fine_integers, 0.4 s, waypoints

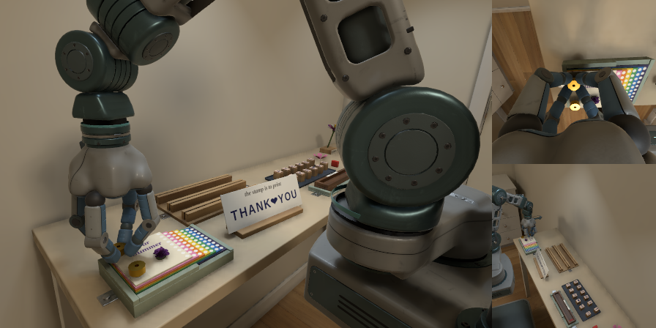R 357 383 860, 0 0 -100, -64 -77 0, 16, tips 0 -17 157, 17 0 157, 0 18 158, -18 0 158. Base. Camera -45 471 1106, 74 -61 -29, -63 -77 4
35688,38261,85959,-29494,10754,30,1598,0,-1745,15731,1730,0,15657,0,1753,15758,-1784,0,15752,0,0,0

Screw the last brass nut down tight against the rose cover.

35778,38248,86021,-30201,8560,-52,2913,0,-2579,15715,2623,0,15690,0,2644,15747,-2618,0,15735,-1,0,-3
